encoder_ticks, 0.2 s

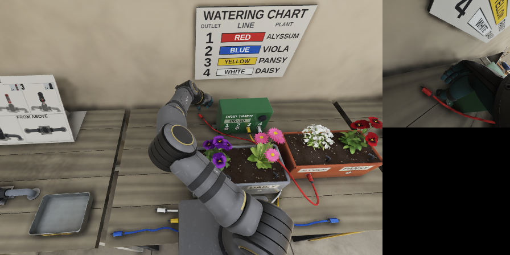R joints -56 66 -62 82 26 41 69, 601 70 924, 11 5 -99, 50 -86 1, 25, tips 13 21 104, 20 58 105, 5 58 105. Torso joints 595. Base. Head -3 53. Camera 14 156 1558, 60 -3 -80, -5 -100 0
1412,2801,1347,2977,2342,2517,2835,25,13,21,104,20,58,105,5,58,105,595,0,0,2048,2016,2655

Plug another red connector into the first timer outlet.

1416,2809,1352,2973,2344,2513,2838,25,13,20,105,20,57,105,5,59,105,595,0,0,2048,2015,2655
